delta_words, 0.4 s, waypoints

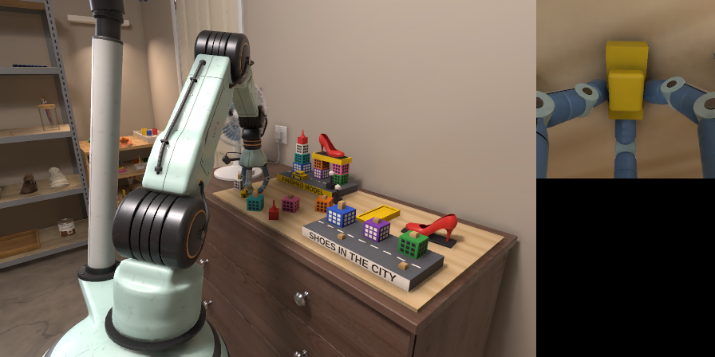R -55 365 1018, 0 100 -1, 26 1 97, 26, tips 0 -22 146, 19 12 146, -16 9 145. Base. Camera 1275, 0 30 95, 100 1 0

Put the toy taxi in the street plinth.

R right 12 up 61 near 18 cw 8 close 15t500512495i485489492m512493494 B500500500
